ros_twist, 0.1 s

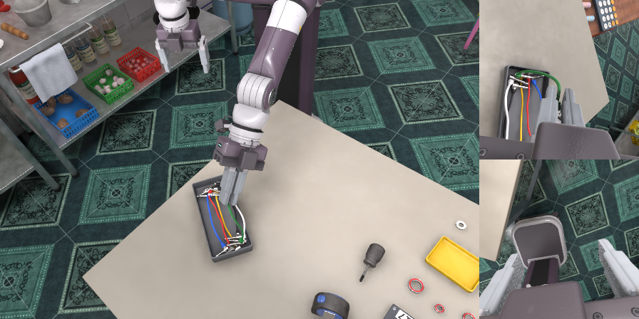R 386 -220 220, 0 0 -100, 0 -100 0, 94. L 747 -52 174, 65 -23 -73, 30 -80 52, 9. Camera 1136 94 832, -59 -17 -79, -15 98 -9

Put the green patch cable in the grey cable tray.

right_twist: {linear: {x: 0.005, y: 0.004, z: -0.001}, angular: {x: 0.00, y: 0.00, z: 0.00}}
right_gripper: {position: 0.094}
left_twist: {linear: {x: -0.139, y: -0.086, z: -0.105}, angular: {x: 0.05, y: 0.51, z: -0.04}}
left_gripper: {position: 0.000}
